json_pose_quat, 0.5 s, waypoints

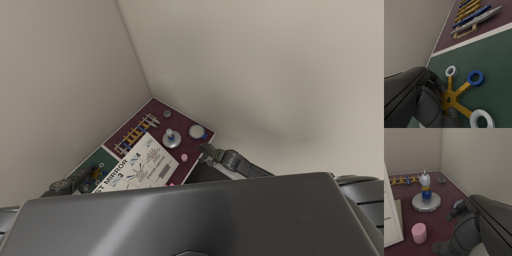R 322 -59 123, -6 56 -83, 99 10 0, 28, tips 13 11 105, 12 67 106, 6 36 63, -9 34 56, -18 33 50. L 291 545 -2, 0 1 -100, -100 -4 0, 15, tips 14 -19 90, 14 -57 92, 6 -36 60, -9 -34 53, -17 -33 48. Base. Head -5 61. Camera 116 -4 783, 48 -4 -87, -9 -100 0
{"right": {"position": [0.322, -0.059, 0.123], "rotation": [0.220, -0.641, -0.708, -0.198], "gripper": 0.028, "thumb": [0.013, 0.011, 0.105], "index": [0.012, 0.067, 0.106], "middle": [0.006, 0.036, 0.063], "ring": [-0.009, 0.034, 0.056], "little": [-0.018, 0.033, 0.050]}, "left": {"position": [0.291, 0.545, -0.002], "rotation": [0.002, -0.720, 0.694, 0.003], "gripper": 0.015, "thumb": [0.014, -0.019, 0.090], "index": [0.014, -0.057, 0.092], "middle": [0.006, -0.036, 0.060], "ring": [-0.009, -0.034, 0.053], "little": [-0.017, -0.033, 0.048]}, "base": [0.000, 0.000, 0.000], "head": [-0.086, 1.064]}

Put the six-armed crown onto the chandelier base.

{"right": {"position": [0.322, -0.059, 0.122], "rotation": [0.216, -0.641, -0.708, -0.201], "thumb": [0.013, 0.012, 0.105], "middle": [0.006, 0.037, 0.062], "ring": [-0.009, 0.034, 0.055]}, "left": {"position": [0.305, 0.484, 0.038], "rotation": [0.005, -0.655, 0.755, 0.000], "gripper": 0.000, "thumb": [0.014, -0.020, 0.090], "index": [0.015, -0.051, 0.090], "middle": [0.006, -0.037, 0.056], "ring": [-0.008, -0.035, 0.050], "little": [-0.018, -0.034, 0.045]}}
